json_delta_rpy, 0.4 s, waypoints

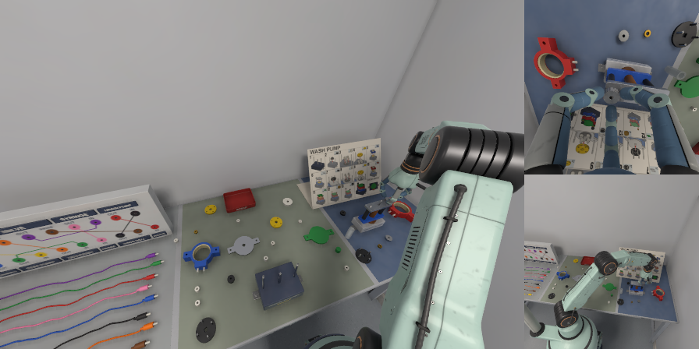R 352 -476 162, 0 1 -100, 36 93 0, 27, tips 0 -21 147, 18 12 146, -19 10 146. Base. Camera 53 183 700, 73 -24 -64, -32 -95 0

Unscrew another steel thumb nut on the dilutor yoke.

{"arm": {"position": {"x": -0.3, "y": -0.9, "z": -0.6}, "rotation": {"roll": -0.5, "pitch": -0.2, "yaw": -51.9}, "grip": 0.21, "thumb": {"thumb_x": 0.0, "thumb_y": -1.6, "thumb_z": 0.0}, "index": {"index_x": 2.0, "index_y": -1.0, "index_z": 0.0}, "middle": {"middle_x": -0.4, "middle_y": 0.0, "middle_z": 0.0}}, "base": {"forward": 0.0, "left": -0.5, "turn_left": 0.0}}
